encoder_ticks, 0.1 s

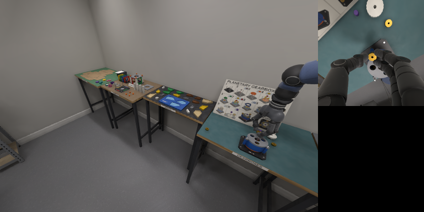R joints -5 123 -20 113 -53 21 -66, 513 -717 97, 0 0 -100, -100 -2 0, 13, tips 0 -18 176, 15 17 178, -15 17 178. Torso joints 579. Base. Camera 140 -25 614, 82 -15 -56, -18 -98 -1
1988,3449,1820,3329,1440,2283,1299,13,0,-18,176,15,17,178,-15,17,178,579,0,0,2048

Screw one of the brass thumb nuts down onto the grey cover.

2001,3421,1839,3327,1393,2266,1566,0,0,-13,175,15,14,177,-15,11,176,579,0,0,2048
